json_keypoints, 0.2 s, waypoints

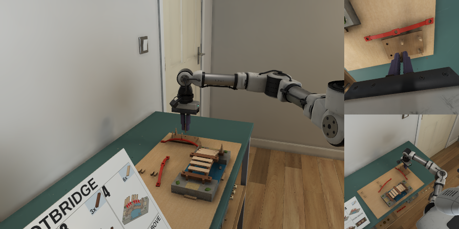R 785 -237 70, 0 0 -100, 100 0 0, 9. Base. Camera 416 765 529, 37 -86 -35, -92 -39 -3
{"arm": {"points": [785.2, -236.9, 190.5, 771.1, -236.8, 70.5, 799.7, -237.0, 70.5]}, "base": [0.0, 0.0, 0.000]}

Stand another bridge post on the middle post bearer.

{"arm": {"points": [766.9, -197.9, 211.1, 753.5, -197.8, 91.2, 780.1, -197.9, 91.1]}}
